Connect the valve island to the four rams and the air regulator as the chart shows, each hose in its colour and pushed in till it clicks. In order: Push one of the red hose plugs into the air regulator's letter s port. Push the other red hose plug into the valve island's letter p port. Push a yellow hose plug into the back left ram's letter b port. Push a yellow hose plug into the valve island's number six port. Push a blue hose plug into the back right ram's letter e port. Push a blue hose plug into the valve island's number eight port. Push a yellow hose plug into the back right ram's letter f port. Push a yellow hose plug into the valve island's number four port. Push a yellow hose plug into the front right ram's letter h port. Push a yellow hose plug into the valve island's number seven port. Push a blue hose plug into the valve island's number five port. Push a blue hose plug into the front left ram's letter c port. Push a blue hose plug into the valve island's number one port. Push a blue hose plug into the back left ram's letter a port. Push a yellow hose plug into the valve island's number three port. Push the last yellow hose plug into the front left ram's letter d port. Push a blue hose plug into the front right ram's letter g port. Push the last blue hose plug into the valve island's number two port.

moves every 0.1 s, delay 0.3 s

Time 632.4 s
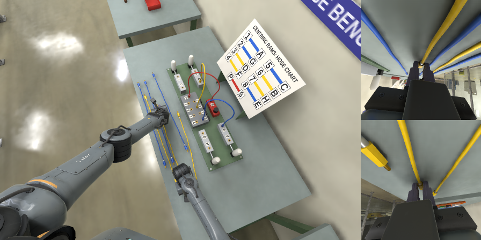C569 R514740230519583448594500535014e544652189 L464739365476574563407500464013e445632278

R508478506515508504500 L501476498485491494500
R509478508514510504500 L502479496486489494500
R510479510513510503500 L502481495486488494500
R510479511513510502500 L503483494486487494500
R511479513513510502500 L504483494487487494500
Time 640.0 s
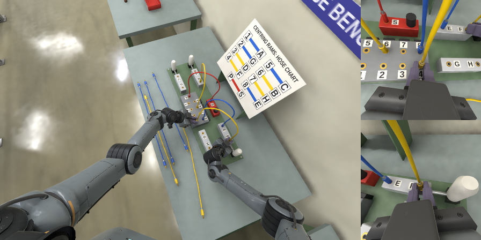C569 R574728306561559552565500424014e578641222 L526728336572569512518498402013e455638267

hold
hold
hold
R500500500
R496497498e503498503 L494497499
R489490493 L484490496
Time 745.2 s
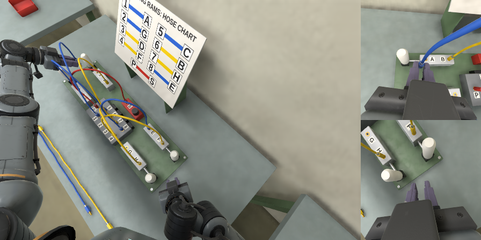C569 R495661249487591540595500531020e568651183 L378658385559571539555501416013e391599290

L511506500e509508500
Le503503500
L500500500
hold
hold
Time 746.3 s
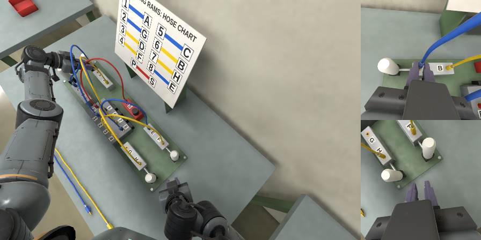C569 R495661249487591540595500531020e568651183 L389664386559571540555501416013e401608291

L499507500500500500500
L500505500
L500505500
L500505500
L500503500
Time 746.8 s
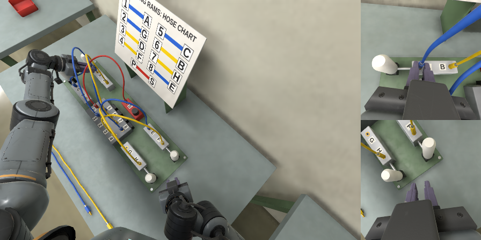C569 R495661249487591540595500531020e568651183 L389669386559571539555501416013e398607290

hold
hold
hold
hold
L499505499
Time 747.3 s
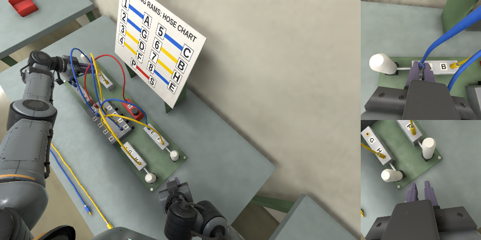C569 R495661249487591540595500531020e568651183 L389671386559571539555501416013e397606290

L498508499
L498509499
L498509499e500500500
L498510498e503503500
L499511498e503503500
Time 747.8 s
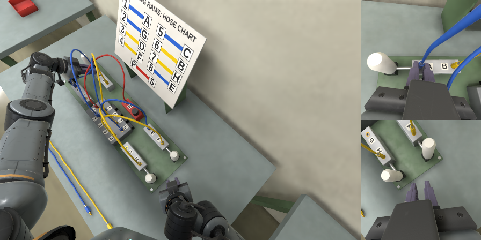C569 R495661249487591540595500531020e568651183 L389673386559570539555501416013e396605290

Le502502500
L499506498
L500503499e508506501
L501500499e512509502
L501499499e511507501
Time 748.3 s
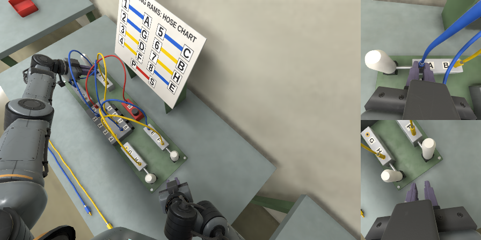C569 R495661249487591540595500531020e568651183 L389674386560570540554501416013e396605290

L501498500e508504501
Le503501501
L500498500
hold
hold
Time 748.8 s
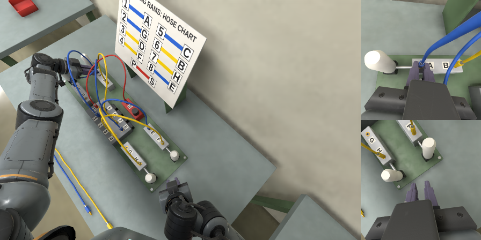C569 R495661249487591540595500531020e568651183 L389674386558571539555501416013e401608291

hold
L500498500501500499514
L500498500501500499506
hold
hold
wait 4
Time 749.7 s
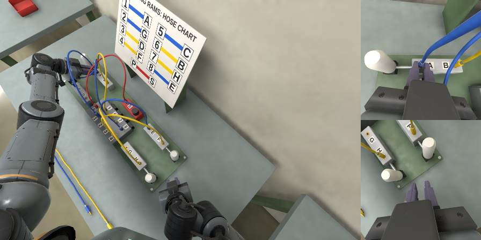C569 R495661249487591540595500531020e568651183 L389674386558571540555501417013e401608291

L498498498
L494493495
L488487493
L482480492
L477475491
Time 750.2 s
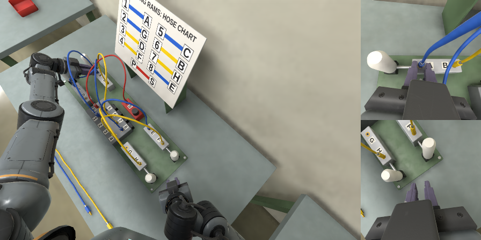C569 R495661249487591540595500531020e568651183 L388673385559571540555501416019e401608291

L474471491
L472470490
L471470489
L470472488
L469475487
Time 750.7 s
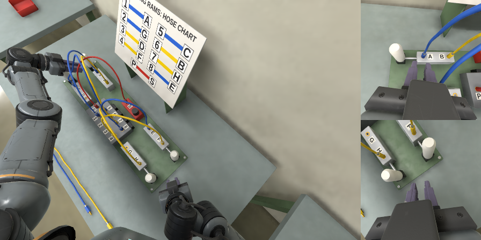C569 R495661249487591540595500531020e568651183 L376660381558571540555502417019e400608291

L470479487
L473483487
L478487489
L484491492
L490496495
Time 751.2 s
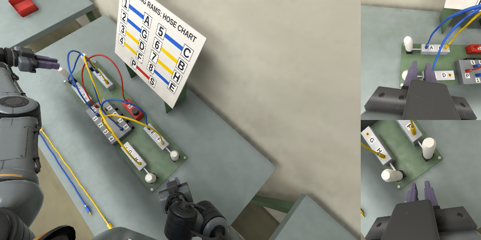C569 R495661249487591540595500531020e568651183 L360646374559571540555502417019e391600290

L496499498
hold
hold
L500499500499500500500
L500495501498501502500
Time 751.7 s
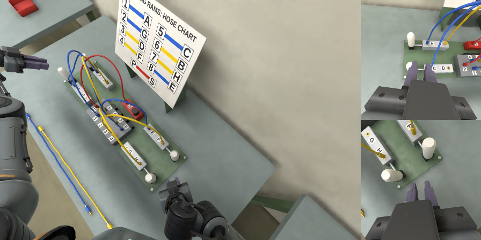C569 R495661249487591540595500531020e568651183 L354643371559570540555501416019e385596287

L501488503496501506500e499492503
L502482504494501509500e497487503
L501480502492501511500e495483503
L499480499491500512500e494481502
L498483497492499512500e494483501
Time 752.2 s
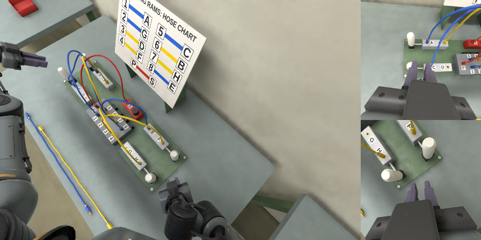C569 R495661249487591540595500531020e568651183 L354640371555576536554501416019e385594288

L497488496493499510500e494484500
L498492496495499507500e496489500
hold
L500499499
hold
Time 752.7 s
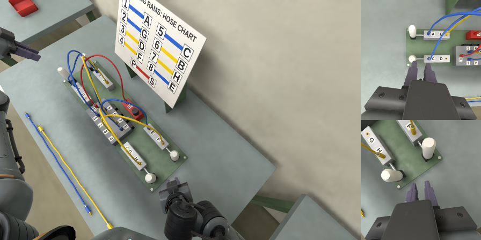C569 R495661249487591540595500531020e568651183 L353631371537590524555500416019e382585289

hold
hold
R500499500 L500499500
R500495500e501494500 L500495500e500494500
R500489500e501488501 L500490500e500488500
R500485500e502483501 L500485500e500484500
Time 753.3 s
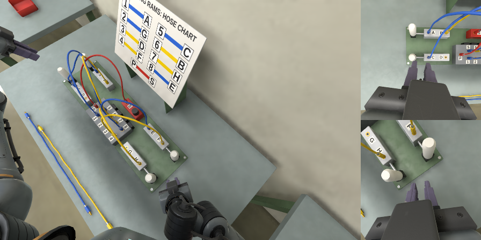C569 R495661249487591540595500531020e568651183 L353630370535591523555500416019e382584289

R500481500e500481500 L500481500e500481500
R500476500e497480499 L500476500e500478501
R500475500e496480499 L500475500e500478501
R500477500e497480499 L500476500e500479501
R500479500e499480500 L500479500e500479500
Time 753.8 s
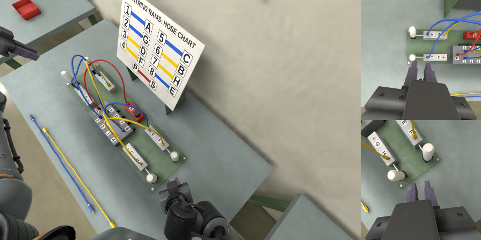C569 R495661249487591540595500531020e568652183 L353629370536591523555500416019e382585289

R500480500e500480500 L500480500e500479500
R500481500e501480500 L500481500e500480500
R500480500e501480500 L500480500e500480500
R500481500e501480500 L500481500e500480500
R500480500e500480500 L500480500e500480500
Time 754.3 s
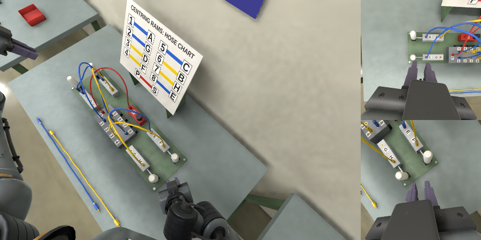C569 R495660249487591540595500531020e567652183 L353628370535591523555500416019e382584289

R500481500e501480500 L500481500e500480500
R500480500e501480500 L500480500e500480500
R500480500e500480500 L500480500e500480500
R500479500e500480500 L500479500e501480500
R500480500e500480500 L500480500e501480500
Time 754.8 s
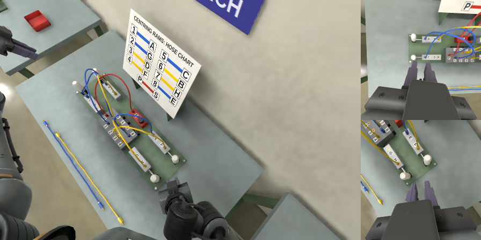C569 R495660249487591540595500531020e567652183 L353628370535591523555500416019e382584289

R500481500e501480500 L500481500e500480500
R500481500e501480500 L500481500e500480500
R500480500e501480500 L500480500e500480500
R500480500e500480500 L500480500e500480500
R500480500e500480500 L500480500e500480500
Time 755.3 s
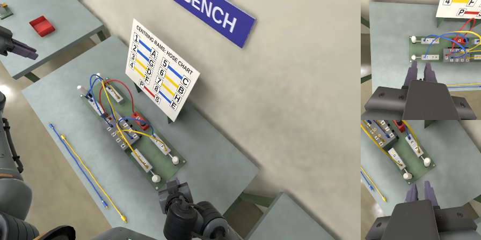C569 R495660249487591540595500531020e567652183 L353628370536591523555500416019e382584289

R500482500e502479500 L500482500e500481500
R500487500e505480501 L500487500e500483499
R500493500e504487501 L500493500e500490500
Le500497500
hold
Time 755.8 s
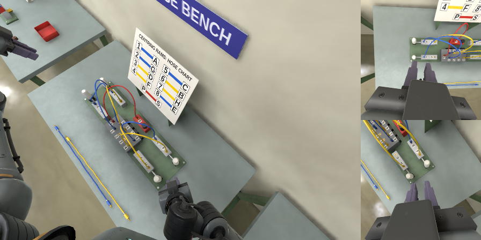C569 R495661249487591540595500531020e567652183 L353629370535591523555500416019e382585289

L500499500
hold
hold
B499501501
B494506507
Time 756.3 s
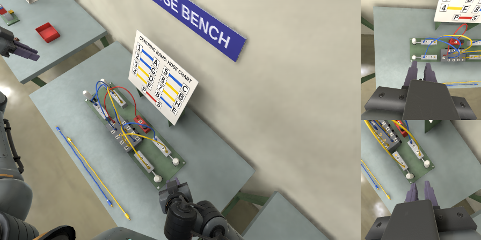C569 R495661249487591540595500531020e568651183 L353630370535591523555500416019e382584289

B485513517
B475521527
B466527536
R499500499 B458530543
B452533548
B449537552
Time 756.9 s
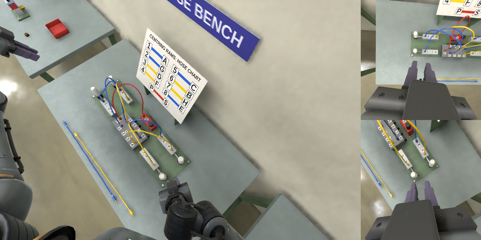C569 R495661249487591540595500531020e568651183 L353630370535591523555500416019e382584289

B450539553
B452538551
B455536548
B460532543
B468527535
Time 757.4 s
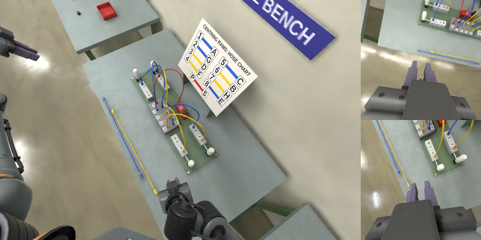C569 R495661249487591540595500531020e568651183 L353630370535591523555500417019e382584289

B476520527
B485513517
hold
hold
hold
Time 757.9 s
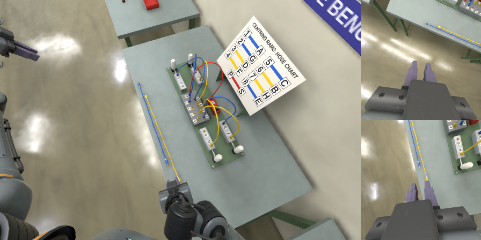C569 R494661249487591540595500531020e568651183 L353630370536590523555500416019e382584289

hold
hold
hold
hold
Le504505502
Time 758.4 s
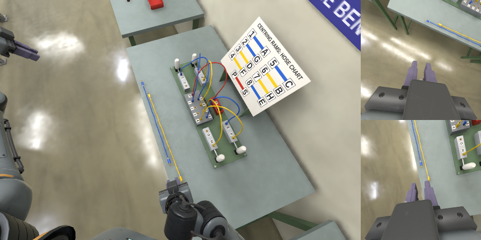C569 R495661249487591540595500531020e568651183 L353630370536591523555500416019e382584289

Le512513506
Le518517508
Le519517508
Le517515506
Le515513505
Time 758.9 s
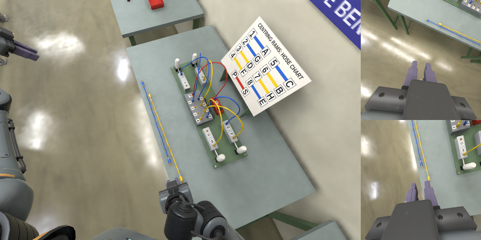C569 R495661249487591540595500531020e568651183 L353630370535591523555500416019e384587290

Le512511503
Le510510502
Le508508501
hold
Le504505500
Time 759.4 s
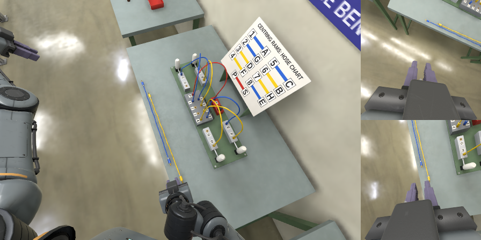C569 R495661249487591540595500531020e568651183 L353630370536590523555500416019e393594293

hold
L501500500502498502500
R500499499 L501499500505495504500
L504499498508491506500
R501499499 L507499497510489508500e531539492
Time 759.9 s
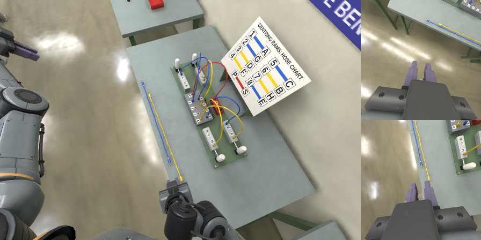C569 R495661249487591540595500531020e568651183 L353630370536590523555500416019e395597294

R501500500500499500500 L513501496511490509500
R501501500500498500500 L520503496512492511500
R502503501499496500500 L528506494511498511500
R502505502499494500500 L537510492509506511500
R502509503497493499500 L542514492505511512500
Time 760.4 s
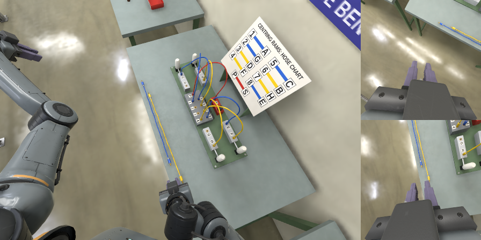C569 R495661248487591540595500531020e568651183 L356629369519589542566520428019e409614291

R503512503495493498500 L544519493500514512500
R502515502494494497500 L544522492497515511500
R501517503494494497500 L544525492495515510500
R502518504495494497500 L544527493494515509500
R502519504495494497500 L542528493493515508500
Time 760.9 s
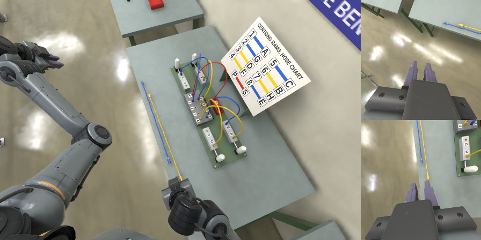C569 R496665250484593534591501542020e563651175 L377636365506585552550543425019e430632280

R502520504495495497500 L540529494493515507500
R501520504496496497500 L538530494493516507500
R502521503496496497500 L537531494494516508500
R502522503496495497500 L536532495494516508500
R501522503496495497500 L534532495494516508500
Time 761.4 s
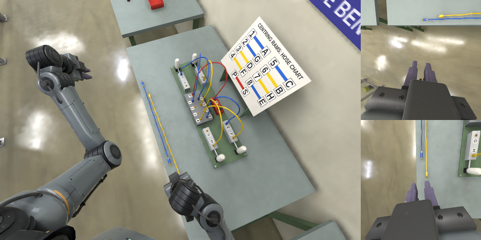C569 R497675252486597522586501551020e555651172 L400651361504591541519540410019e436641267

R501522504496496497500 L533532495495516508500
R502522503497497498500 L531532495495516508500
R502523502497496498500 L531533495496516509500
R502524503496496497500 L531533496497516509500
R500524503496496497500 L530533496497516509500
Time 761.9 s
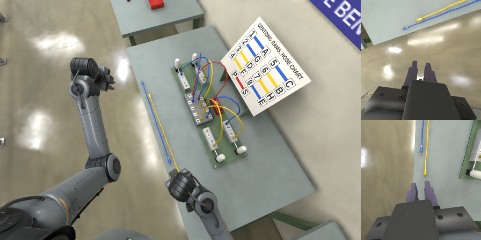C569 R498688253491599513581500558020e552651174 L420668358499595530485529406019e435645258

R500523503497496497500 L528533497498516509500
R501523503497496497500 L528533497499516509500
R502524502497496497500 L527533496500516509500
R501524503497496497500 L526533496501516509500
R501523503497496497500 L525532497502516509500
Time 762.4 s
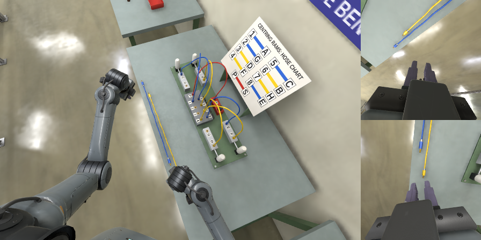C569 R498701255495600506576500564020e552652179 L436687356490596525453518414019e427646255

R501522502496496497500 L524531498503516508500e488494508
R501523502496496497500 L522531498504517508500
R501523502497496497500 L521531496504517508500
R501521502497496497500 L519529497505516508500
R501521502497496496500 L519528498507515507500
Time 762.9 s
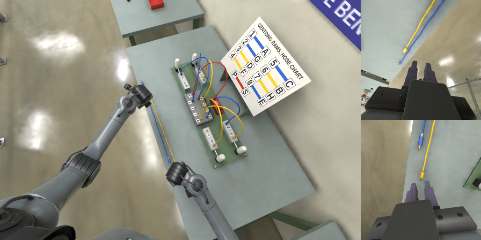C569 R499714256501600499571500570020e552652186 L451705354481593532426508433019e417643259

R500520501496497496500 L516526498508513506500
R500517501496498496500 L512522498508510506500
R500512501497499496500 L508516498508506505500
R500508501498499497500 L505510499507502503500
R500504500498500498500 L502505499505501502500
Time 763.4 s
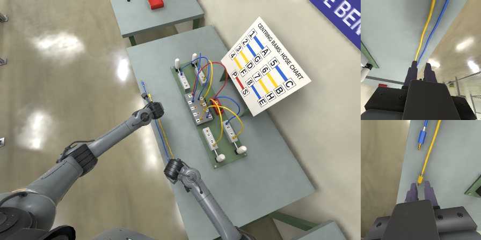C569 R500726257508599493566500575020e551652195 L461721352479586547410501457019e415639266

hold
R500500500500500500500 L499500500500500500500
hold
hold
hold
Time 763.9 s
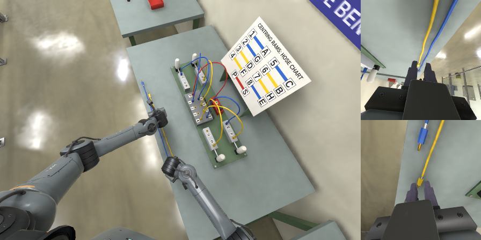C569 R500730258513598489565500576020e549652200 L463726352477579557407500463019e417638269

R501503499500507500500
R502506498500513500500
R503506497500515500500
R503506497500515500500
R503507497500516500500
